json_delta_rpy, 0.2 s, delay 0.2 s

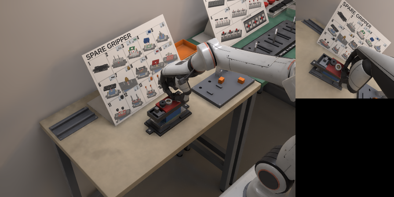R 507 29 91, 1 0 -100, 100 2 1, 9, tips 24 44 155, 26 85 156, 9 64 98, -14 60 88, -31 58 79. Base. Camera -168 690 942, 58 -46 -67, -65 -76 -4

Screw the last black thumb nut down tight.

{"arm": {"grip": 0.09, "thumb": {"thumb_x": -12.1, "thumb_y": 3.3, "thumb_z": -0.1}, "index": {"index_x": 10.8, "index_y": -3.2, "index_z": 0.0}}}
